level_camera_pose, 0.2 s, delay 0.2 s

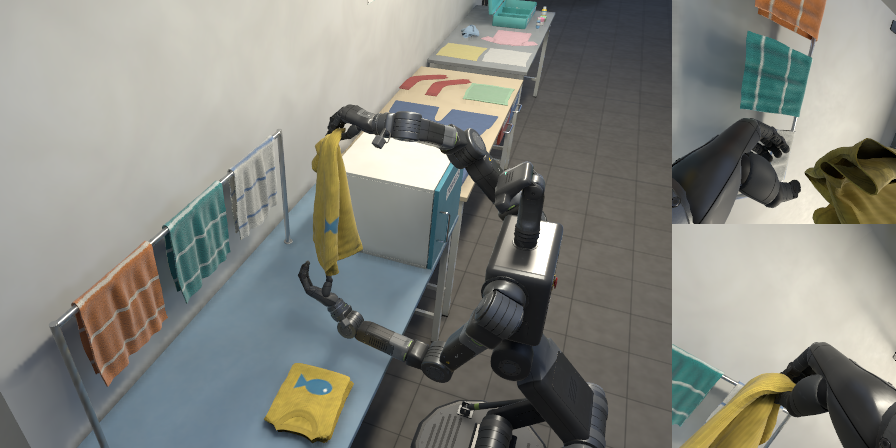R -20 717 1435, -61 71 34, -62 -70 34, 2, tips 15 37 125, 22 54 127, 2 54 128, -12 47 122, -28 49 109. L -80 1156 1408, -1 -85 53, 100 0 1, 40, tips 15 -19 125, 21 -74 125, 4 -75 125, -13 -75 122, -28 -77 109. Base. Camera 1439, -1 58 82, 100 2 0
R495679609439571534438430534002t500500500i500500500m500500500r500500500l500500500 L480789602499415553600500501040t500500500i500500500m500500500r500500500l500500500 B500500500

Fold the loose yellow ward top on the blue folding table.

R495679609439571534438430534000t507548471i496470484m504480489 L480784603499415553600500501040t500501500m500499500
